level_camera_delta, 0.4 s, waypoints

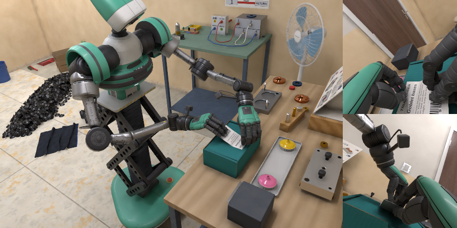R 157 685 867, 82 47 -33, 37 -87 -31, 1, tips 14 35 125, 21 49 125, 4 53 125, -12 50 122, -27 51 109. L 226 699 809, -1 95 -31, 4 31 95, 2, tips 15 -40 124, 21 -57 126, 4 -56 125, -13 -57 122, -28 -59 109. Base. Camera 1651, -5 56 83, 100 9 0

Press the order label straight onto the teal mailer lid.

R501499498500500500520t501491499i500513501m500508500r500511500l499512500 L500508499501500500507t500507502i500500500m500500500r500500500l500499500 B500500500
